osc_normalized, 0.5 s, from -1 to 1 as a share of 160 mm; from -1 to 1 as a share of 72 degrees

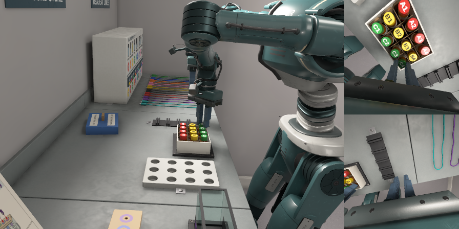R 344 -266 139, -1 0 -100, -1 -100 0, 13. L 310 -48 65, 0 0 -100, 71 -70 0, 20. Base. Camera 414 942 426, 0 -95 -32, -100 -2 5

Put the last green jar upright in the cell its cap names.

[0.000, 0.000, 0.000, 0.000, 0.000, 0.000, 0.76, -0.001, 0.000, -0.016, 0.000, 0.000, 0.000, 0.37, 0.000, 0.000, 0.000]
